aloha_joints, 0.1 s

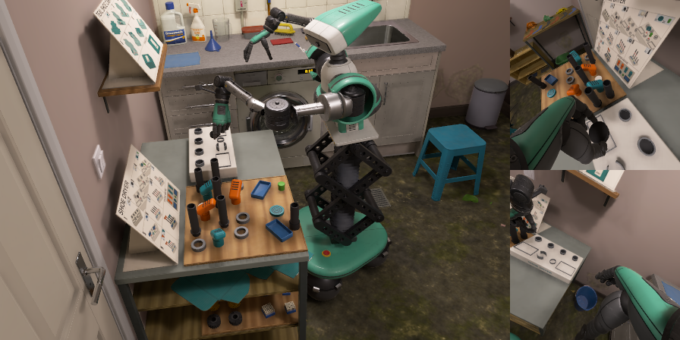R joints 84 114 -45 131 -69 73 -153, 340 -346 360, 1 20 -98, 100 0 1, 96, tips 15 -12 123, 21 106 124, 4 106 125, -13 107 122, -28 104 102. L joints 95 14 -84 74 64 -110 151, 581 54 198, 24 -22 -95, 0 -97 23, 23, tips 15 -19 124, 15 -70 125, 6 -44 68, -10 -41 61, -21 -40 55. Torso joints 257. Base. Camera 503 1637 1118, -4 -81 -58, -99 9 -6
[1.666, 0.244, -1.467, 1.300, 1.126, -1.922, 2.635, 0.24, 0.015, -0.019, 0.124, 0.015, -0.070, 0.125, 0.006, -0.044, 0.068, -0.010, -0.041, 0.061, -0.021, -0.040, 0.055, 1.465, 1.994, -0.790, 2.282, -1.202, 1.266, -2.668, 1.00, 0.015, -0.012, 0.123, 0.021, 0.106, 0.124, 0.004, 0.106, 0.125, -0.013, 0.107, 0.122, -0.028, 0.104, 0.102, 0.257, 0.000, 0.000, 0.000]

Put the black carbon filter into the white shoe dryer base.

[1.678, 0.007, -1.578, 1.076, 1.079, -1.920, 2.610, 0.08, 0.015, -0.025, 0.124, 0.016, -0.065, 0.125, 0.006, -0.044, 0.069, -0.010, -0.041, 0.061, -0.021, -0.040, 0.055, 1.467, 1.995, -0.787, 2.281, -1.198, 1.269, -2.669, 1.00, 0.015, -0.012, 0.123, 0.021, 0.106, 0.124, 0.004, 0.106, 0.125, -0.013, 0.107, 0.122, -0.028, 0.104, 0.102, 0.256, 0.000, 0.000, 0.000]
